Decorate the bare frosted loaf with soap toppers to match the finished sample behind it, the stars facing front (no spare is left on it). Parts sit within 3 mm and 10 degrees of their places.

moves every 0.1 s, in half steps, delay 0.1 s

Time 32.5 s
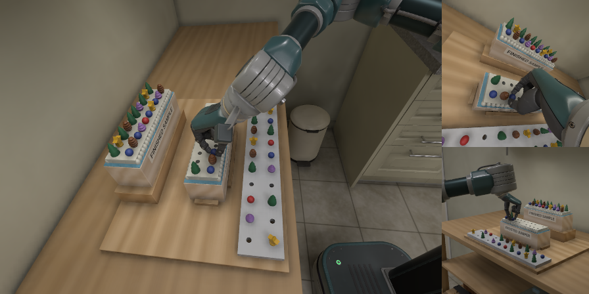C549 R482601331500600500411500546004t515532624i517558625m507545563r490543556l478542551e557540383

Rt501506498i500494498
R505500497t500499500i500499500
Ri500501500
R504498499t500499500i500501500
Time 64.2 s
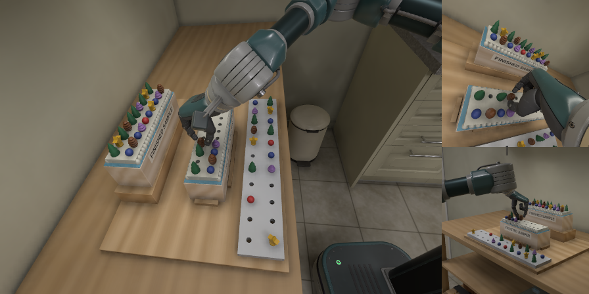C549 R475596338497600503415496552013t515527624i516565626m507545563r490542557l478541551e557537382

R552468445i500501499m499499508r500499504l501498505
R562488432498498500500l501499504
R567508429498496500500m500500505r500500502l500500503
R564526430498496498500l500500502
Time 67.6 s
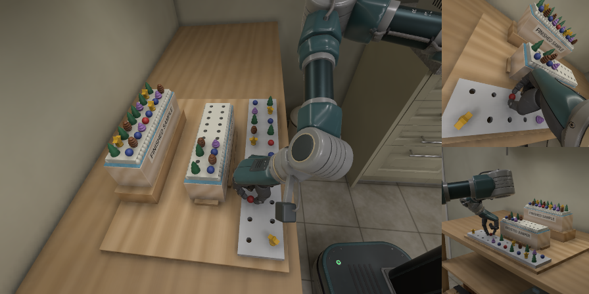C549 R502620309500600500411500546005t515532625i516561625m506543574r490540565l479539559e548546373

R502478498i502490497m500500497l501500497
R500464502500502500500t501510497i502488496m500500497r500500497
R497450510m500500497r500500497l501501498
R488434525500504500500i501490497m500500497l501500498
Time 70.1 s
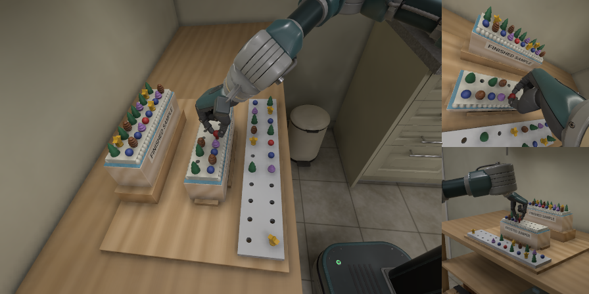C549 R484599343500600501415500552003t515534624i516560625m507545563r490542556l478542551e564540389

R502508498
hold
hold
Rt501508498i501492498r500501500
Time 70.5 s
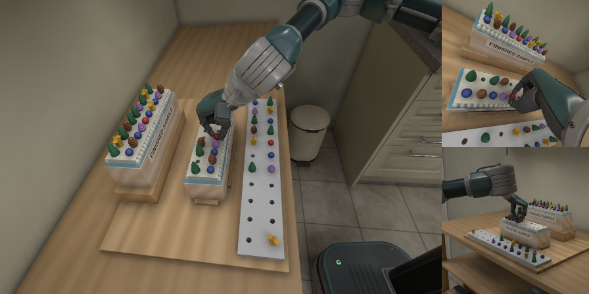C549 R484601343500600501415500552003t515534624i516560625m507545563r490542556l478542551e564540389

R505498497t500503499i500497499
Rt500499500i500501500r500499500
Rt500499500i500501500r500499500
R502492498t500498500i500502500
R505484497t500497500i500502500
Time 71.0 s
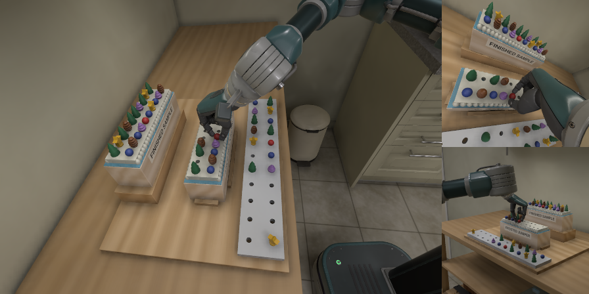C549 R484600343500600501415500552006t515533624i515562625m507545563r490542556l478542551e564540389

R511470493500498500500t500494500i500505500m500500502r500500501l500499501
R522464487r500499504
R548484474500496500500m500499507l501498505
R570512463500496500500m499500506r500499507l501499504
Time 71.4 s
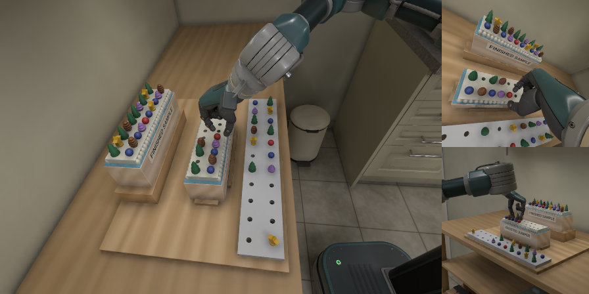C549 R489595340500600500414500551014t515527624i515567625m507544566r490541559l478540553e566538390

R574540460500496500500m499500506
R568556463500496500500r500500504l501499503
R550562473500496500500m500500502e501520506
R533558482500496500500m500500502r500500502l500499503e498516502
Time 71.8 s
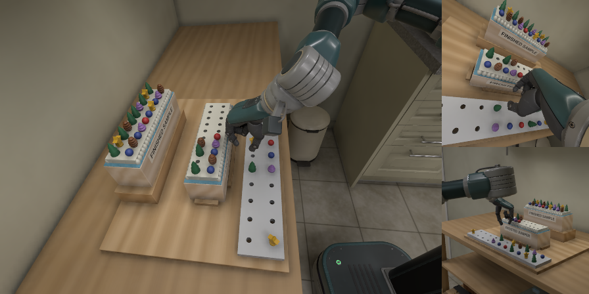C549 R503605333499600500412499548014t515527624i516568625m506544571r491540565l479539557e567542392

R518544488500496500500
R509528493m500500502
R505512497l500501501
hold
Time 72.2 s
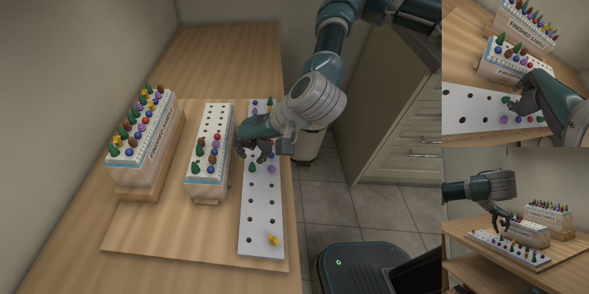C549 R505612332500600500412499547014t515527624i516568625m506544573r491540566l479539559e566544392

hold
R502512498
R502526500
R500534500
R500530498
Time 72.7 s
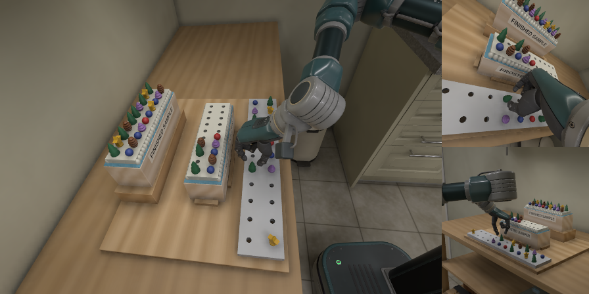C549 R505616332500600500412500547014t515527624i516568625m506544574r491540566l479539560e565546391

R502520498
R502510498t500503500i499497500
R502504498t501505500i500495500
R503502496t500505500i500495500
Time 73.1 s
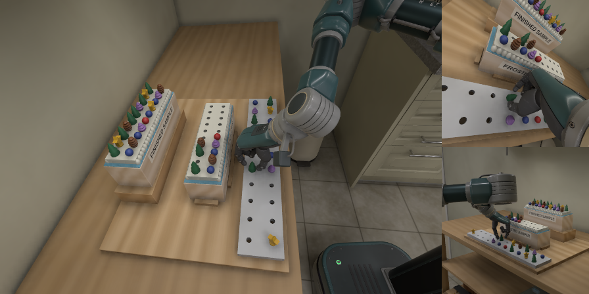C549 R505620332500600500412500547012t515528624i515566626m506544574r491540566l479539560e565547391

Rt500504500i500494500
Rt500504500i500495500
Rt500500499i500498500
Rt501504498i501495498
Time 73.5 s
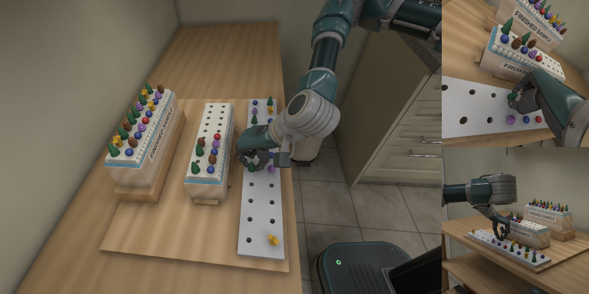C549 R505620332500600500412500547006t515532625i515562626m506544574r491540566l479539560e564548391

Rt501509497i502491497m500499497r500500497l500500498
R502498498t501512497i502489496m500500497l501500497
R502492498t501512497m500500497
R502486498m500500497r500500497l501501497
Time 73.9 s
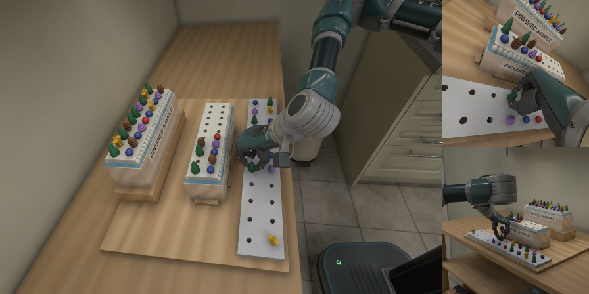C549 R505620332500600500412500547005t515532624i516560625m506544571r491540563l479539557e565547391

R502482498m500500497
R502478498m500500497r499500497l500500498
R500460500m500500497r499500497l500500498
R496438501500502500500
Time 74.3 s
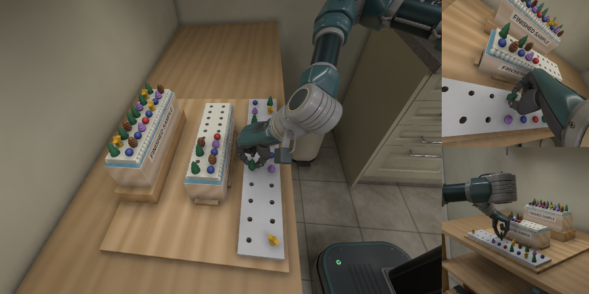C549 R505616332500600500412500547005t514532624i516560625m506544568r490540560l479540555e566545392

R481416507500504500500t502511497m500500497r500501497l500501498
R464406513500504498500e506460497
R442410522500504498500m500500497l500501498e501462492
R425424528500504500500e492474487
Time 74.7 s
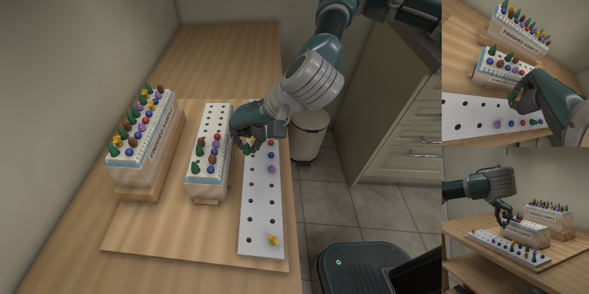C549 R499599335500600500413500549005t514532624i516560625m506544565r490541557l478541552e567538391

R410448536m500501498r500501499l500501499e484486484
R406472537500502500500e475494478
R423504532500504500500e474506480
R447526521502504502500t503511497i501491497r500502499
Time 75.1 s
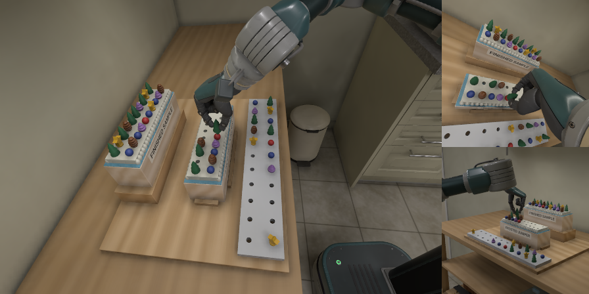C549 R480589342501600499414501551005t514532624i516560625m506545562r490542556l478542551e562536387

R474530511
R494522503502502502500
R502512498
hold
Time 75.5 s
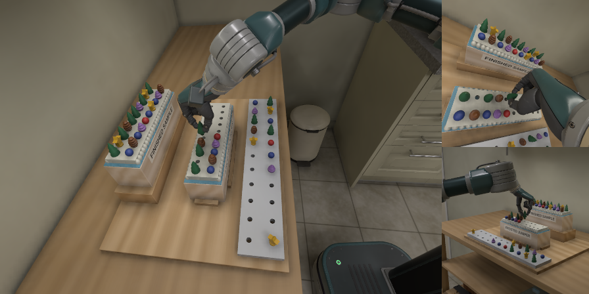C549 R475595345500600500415500553005t515533624i516560625m506545562r490543556l478542551e560538385

hold
hold
R503502496
R503506496
R503512496
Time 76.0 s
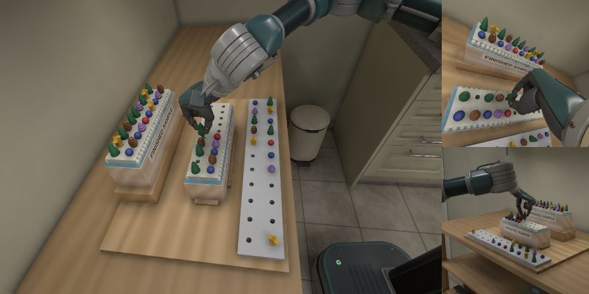C549 R475596345500600500415500553005t515533624i516560625m506545562r490543556l478542551e560539385

R503516496
R502518498
R502514498
R502508498
